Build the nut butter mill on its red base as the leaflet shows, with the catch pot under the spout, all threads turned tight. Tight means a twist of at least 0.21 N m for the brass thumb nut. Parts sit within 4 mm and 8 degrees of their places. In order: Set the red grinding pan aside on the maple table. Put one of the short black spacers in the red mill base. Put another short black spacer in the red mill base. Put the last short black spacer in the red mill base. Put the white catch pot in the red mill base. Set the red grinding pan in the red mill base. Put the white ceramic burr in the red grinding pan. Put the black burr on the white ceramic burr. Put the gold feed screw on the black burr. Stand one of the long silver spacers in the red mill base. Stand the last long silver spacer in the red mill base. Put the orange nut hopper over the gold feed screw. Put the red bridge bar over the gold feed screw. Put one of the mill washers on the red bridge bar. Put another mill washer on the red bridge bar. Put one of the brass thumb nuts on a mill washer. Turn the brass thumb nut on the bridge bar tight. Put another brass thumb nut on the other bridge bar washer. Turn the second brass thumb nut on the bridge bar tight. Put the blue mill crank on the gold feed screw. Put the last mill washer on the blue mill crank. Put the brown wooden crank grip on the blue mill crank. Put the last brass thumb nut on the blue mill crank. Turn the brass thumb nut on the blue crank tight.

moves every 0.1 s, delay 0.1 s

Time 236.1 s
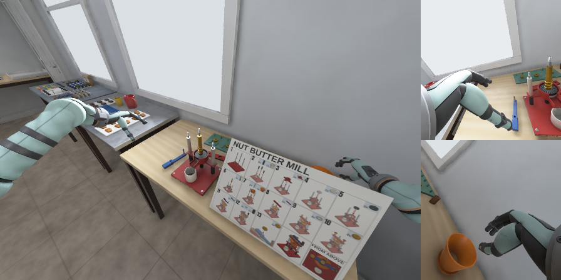C538 R623612340504583556507444583026t513520604i520558606m505559605e631550236 L426576369550586508486517403081t513509603i520413605m505412606e375567278 E504532

R500528498
R500517499
R499508499
R499502499
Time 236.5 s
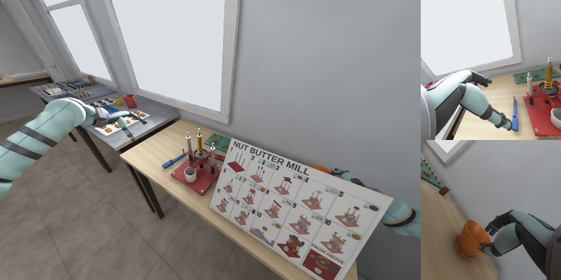C538 R623623340504583556507444583026t513520604i520558606m505559605e631557237 L426576369550586508486518403081t513509603i520413605m505412606e375567278 E504532

hold
hold
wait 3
R501498499
hold
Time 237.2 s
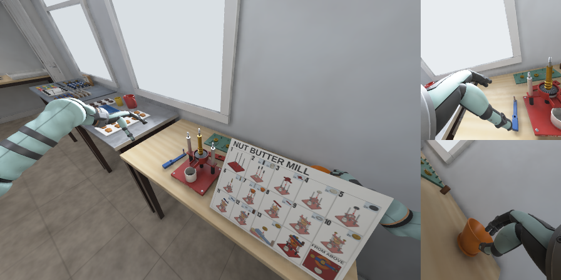C538 R623624340505583556507444583026t513520604i520558606m505559605e631558237 L426576369550586508486518403081t513509603i520413605m505412606e375567278 E504532

hold
hold
R499508501
R499516504
R500517505e497516509
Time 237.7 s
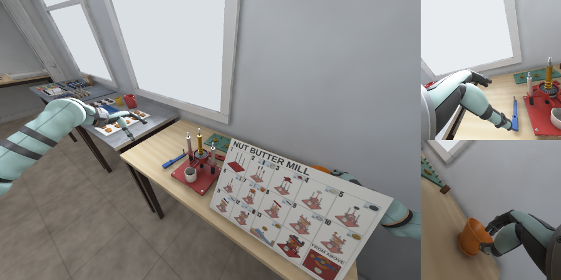C538 R623627340505583556507444583026t513520604i520558606m505559605e631562238 L426576369550586508486518403081t513509603i520413605m505412606e375567278 E504532

R501514505
R500507503
hold
hold
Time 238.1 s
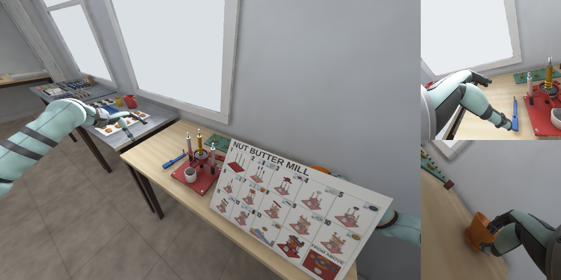C538 R623632342504583556507444583026t513520604i520558606m505559605e630566240 L426577370550586508486518403081t513509603i520413605m505412606e375567278 E504532

Rt500502500i500496500m500497500
R500499499t500504500i500494500m500495500
Rt500504500i500494500m500495500
Rt500504500i500494500m500495500
Rt500504500i500494500m500495500
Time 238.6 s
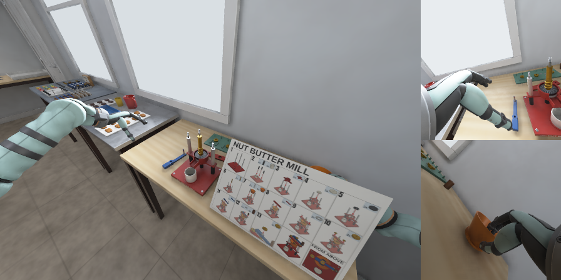C538 R623632342505583556507444583017t513524604i520553606m505554605e630566240 L426577370550586508486518403081t513509603i520413605m505412606e375567278 E504532

Ri500494500m500495500
Rt500504500i500493499m500495500
Rt500504500i500493499m500495500
Rt500504500i500498500m500495500
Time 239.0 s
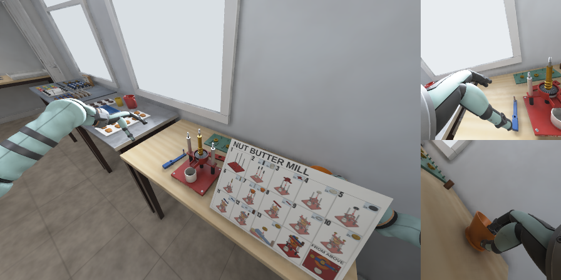C538 R623632342505583556507444583008t513527604i520547606m505549605e630566240 L426577370550586508486518403081t513509603i520413605m505412606e375567278 E504532

Rt500504500m500494500
Rt500501499i499498499m500499499
Rt500505498i499495498m500498498
Rt501509497i499494498m500497497
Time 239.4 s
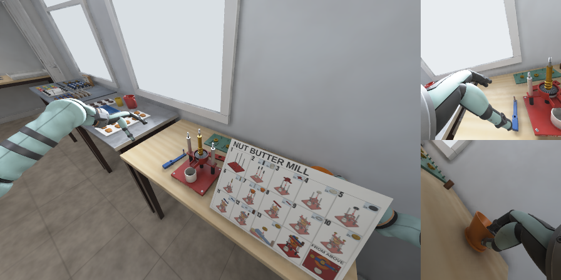C538 R623632342505583556507444583002t513530604i520544605m505545605e630566240 L426577370550586508486518403081t513509603i520413605m505412606e375567278 E504532

Rt501510497
R500497499i498495498m499497498
R500492499i498494498m499496499
R499486499
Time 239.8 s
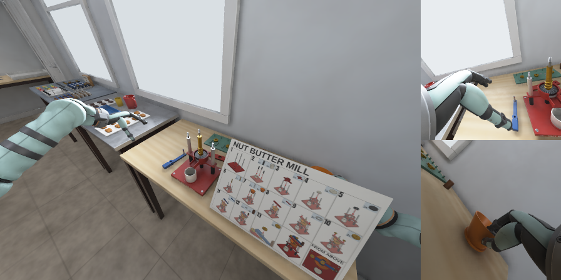C538 R623631342505583556507444583000t513531604i520543605m505545605e630565240 L426577370550586508486518403081t513509603i520413605m505412606e375567278 E504532

R499483499t501509497m500496498
R500482499
R500487499
hold
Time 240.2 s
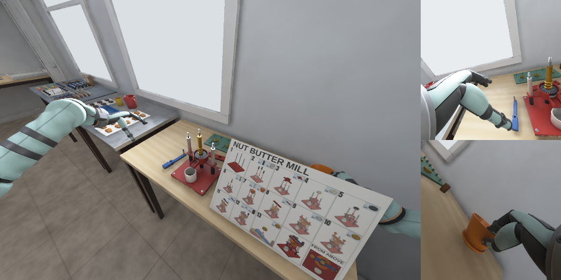C538 R623626342505583556507444583000t512531604i520543605m505545605e631561239 L426577369550586508486518403081t513509603i520413605m505412606e375567278 E504532

hold
hold
R500489499
R499477499
